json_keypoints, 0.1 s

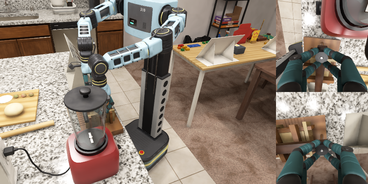R 529 42 162, -1 0 -100, -46 -89 1, 7, tips 19 -12 130, 19 11 130, -19 13 130, -19 -12 131. L 617 256 163, -1 0 -100, 95 -30 -1, 11, tips 19 12 130, 19 -16 131, -19 -9 130, -19 10 129. Base. Camera 1023 826 729, -62 -55 -56, -69 73 5
{"right": {"points": [530.6, 41.8, 282.1, 535.6, 53.5, 162.0, 523.4, 29.8, 162.2], "thumb": [19.2, -11.5, 130.1], "index": [18.6, 11.3, 129.8], "middle": [-18.6, 12.5, 130.1], "ring": [-18.6, -12.4, 131.0]}, "left": {"points": [618.5, 256.0, 283.4, 632.3, 251.0, 163.2, 602.5, 260.3, 163.5], "thumb": [19.2, 11.6, 130.1], "index": [18.6, -15.8, 131.1], "middle": [-18.6, -9.5, 129.6], "ring": [-18.6, 9.7, 129.1]}, "base": [0.0, 0.0, 0.000]}

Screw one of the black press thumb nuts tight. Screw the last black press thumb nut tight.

{"right": {"points": [530.5, 42.4, 282.5, 533.8, 51.1, 162.4, 524.3, 33.5, 162.6], "thumb": [18.2, -9.5, 129.1], "index": [18.6, 7.3, 128.8], "middle": [-18.6, 8.5, 128.1], "ring": [-18.6, -5.4, 128.0]}, "left": {"points": [618.9, 259.6, 283.6, 627.4, 256.4, 163.5, 608.4, 262.7, 163.7], "thumb": [19.0, 8.8, 129.0], "index": [18.6, -6.3, 127.5], "middle": [-18.6, -4.3, 126.9], "ring": [-18.6, 4.6, 127.1]}}
